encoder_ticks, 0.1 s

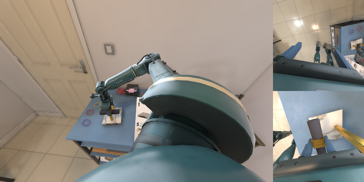R joints 86 59 -111 99 -97 66 8, 440 -320 127, -1 -1 -100, 56 -83 0, 38. L joints 110 32 -80 68 99 -115 40, 527 218 500, 0 0 -100, 0 -100 0, 110. Torso joints 486. Base. Head -59 40. Camera 73 -73 644, 39 -66 -64, -86 -51 0
3022,2719,782,3172,950,2801,2135,38,3302,2409,1134,2820,3177,740,2500,110,486,0,0,2048,1374,2498

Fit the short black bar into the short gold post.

3015,2716,781,3167,946,2795,2135,28,3302,2409,1134,2821,3177,740,2500,110,486,0,0,2048,1376,2498
